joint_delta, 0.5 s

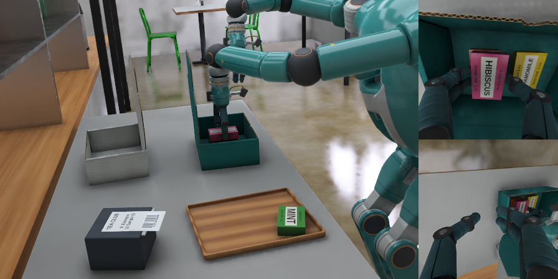R joints 99 82 -68 107 106 -75 -43, 504 -223 172, 9 27 -96, -2 96 27, 27, tips 0 -23 146, 12 21 147, -12 21 147. L joints 101 16 -61 53 73 -92 -35, 584 -44 52, 0 -1 -100, -1 100 -1, 52, tips 0 35 145, 12 -34 146, -12 -35 146. Torso joints 417. Base. Camera 731 1331 550, -7 -93 -35, -99 10 -8

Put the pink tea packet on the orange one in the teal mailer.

R500501500501500500500499t500500500i500500500m500499499 L491498496502492510501509t500505500i500495500m500495500 B500500500
